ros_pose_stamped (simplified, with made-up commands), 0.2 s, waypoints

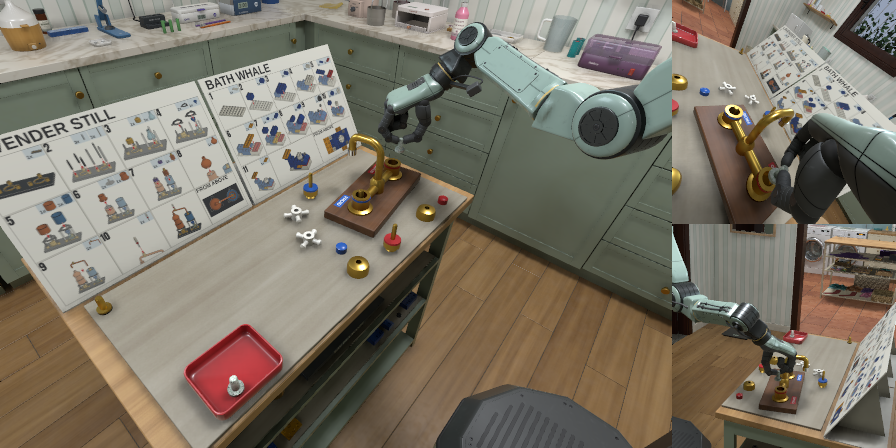R 689 -135 125, 3 2 -100, 75 67 4, 0, tips 22 40 128, 25 66 130, 8 54 76, -13 52 68. Base. Camera 264 590 561, 49 -58 -65, -74 -67 4
pose: {position: {x: 0.6890, y: -0.1346, z: 0.1255}, orientation: {x: 0.409, y: 0.912, z: 0.018, w: 0.010}}
gripper: {position: 0.0004}
thumb: {thumb_x: 0.0222, thumb_y: 0.0402, thumb_z: 0.1281}
index: {index_x: 0.0248, index_y: 0.0657, index_z: 0.1304}
middle: {middle_x: 0.0083, middle_y: 0.0538, middle_z: 0.0762}
ring: {ring_x: -0.0134, ring_y: 0.0519, ring_z: 0.0679}
base: {forward: 0.0000, left: 0.0000, turn_left: 0.000}

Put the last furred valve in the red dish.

pose: {position: {x: 0.6452, y: -0.1523, z: 0.1429}, orientation: {x: 0.375, y: 0.927, z: 0.020, w: 0.008}}
gripper: {position: 0.0002}
thumb: {thumb_x: 0.0232, thumb_y: 0.0476, thumb_z: 0.1250}
index: {index_x: 0.0259, index_y: 0.0587, index_z: 0.1269}
middle: {middle_x: 0.0083, middle_y: 0.0540, middle_z: 0.0762}
ring: {ring_x: -0.0134, ring_y: 0.0513, ring_z: 0.0681}
